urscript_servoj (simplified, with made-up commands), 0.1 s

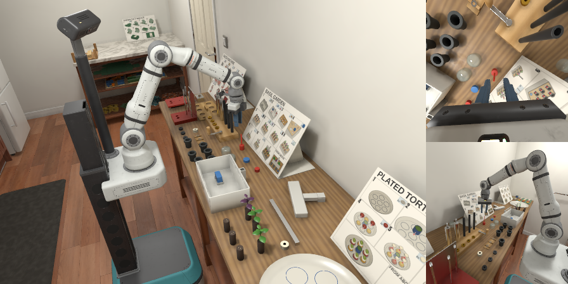R joints 3 23 102 0 55 45, 578 -28 150, 0 0 -100, 75 67 0, 28. Torso joints 511. Base. Camera 87 -1404 920, 21 83 -51, 95 -30 -10
servoj([0.0529, 0.4055, 1.7736, -0.0020, 0.9596, 0.7905])
rq_move(189)
set_torso([0.511])
set_base([0.000, 0.000, 0.0000])

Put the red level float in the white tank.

servoj([0.0869, 0.4259, 1.7761, -0.0036, 0.9353, 0.7573])
